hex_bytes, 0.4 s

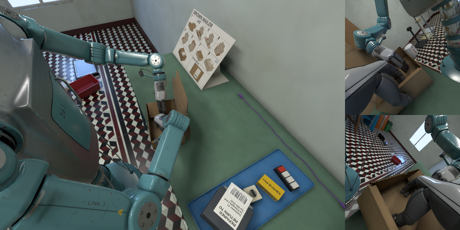R -58 649 402, 3 100 3, -53 -1 85, 59, tips 12 10 124, 21 84 125, 4 85 125. L -70 626 524, 2 100 -9, -19 9 98, 43, tips 15 -21 125, 21 -79 125, 5 -79 125. Base. Camera 1467, -2 79 61, 100 2 0

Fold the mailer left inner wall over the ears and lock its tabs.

8008008008008008005DE8008008008008008008008008007FF85287C7A08047FFA8E8017D57F580183D8007F38237FF800800800
